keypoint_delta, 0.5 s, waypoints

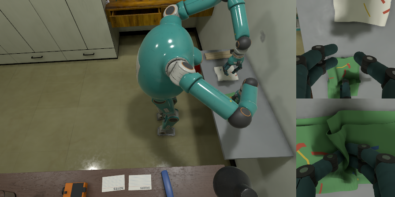R 523 993 545, 0 100 -2, 8 -2 -100, 0, tips 0 -9 145, 12 7 146, -12 8 146. L 504 869 732, 6 100 -1, 100 -6 3, 24, tips 0 21 145, 12 -20 147, -12 -20 146. Base. Camera 1840, -4 85 53, 100 5 0

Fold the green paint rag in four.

R500485498498500503499501503t500521488i500484493m500484493 L501500500503500500494500499t500501500i500500500m500500500
